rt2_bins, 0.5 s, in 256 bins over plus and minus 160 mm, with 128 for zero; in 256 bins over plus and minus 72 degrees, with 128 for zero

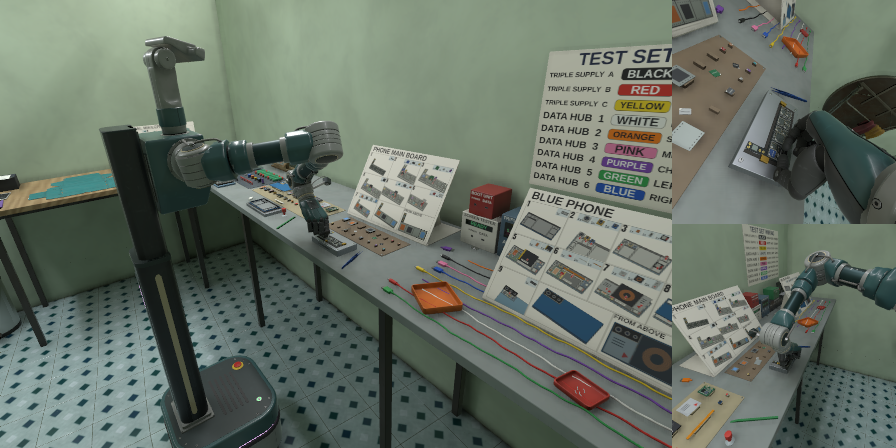R 419 -188 24, 1 -5 -100, -10 -99 5, 0, tips 18 35 106, 18 57 108, 7 44 71, -10 41 62, -21 40 57. Base. Camera -192 -1189 565, 51 76 -39, 82 -58 -5

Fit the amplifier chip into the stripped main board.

0 128 128 128 128 128 128 245 128 125 128 128 132 129 128 128 128 128 128 128 128 128 128 128 128 128
